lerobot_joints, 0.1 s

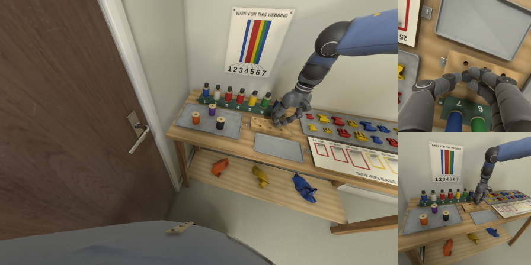R joints 123 39 -127 113 -67 18 55, 713 -241 57, -1 1 -100, -24 97 1, 12, tips 0 -17 176, 15 17 177, -15 17 177. Torso joints 589. Base. Camera 131 16 542, 63 19 -76, 28 -96 -1
{"j1.pos": 123.0, "j2.pos": 38.8, "j3.pos": -126.9, "j4.pos": 113.0, "j5.pos": -66.6, "j6.pos": 17.7, "j7.pos": 55.4, "grip.pos": 8, "thumb_x.pos": 0.0, "thumb_y.pos": -16.9, "thumb_z.pos": 175.6, "index_x.pos": 15.2, "index_y.pos": 17.3, "index_z.pos": 177.2, "middle_x.pos": -15.2, "middle_y.pos": 17.1, "middle_z.pos": 177.2, "t1.pos": 589.5, "forward.pos": 0.0, "left.pos": 0.0, "turn_left.pos": 0.0}

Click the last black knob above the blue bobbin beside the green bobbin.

{"j1.pos": 124.9, "j2.pos": 37.8, "j3.pos": -126.9, "j4.pos": 111.0, "j5.pos": -67.7, "j6.pos": 21.0, "j7.pos": 48.8, "grip.pos": 0, "thumb_x.pos": 0.0, "thumb_y.pos": 8.6, "thumb_z.pos": 162.5, "index_x.pos": 15.2, "index_y.pos": -3.9, "index_z.pos": 168.8, "middle_x.pos": -15.2, "middle_y.pos": -2.9, "middle_z.pos": 169.0, "t1.pos": 589.6, "forward.pos": 0.0, "left.pos": -0.1, "turn_left.pos": 0.0}
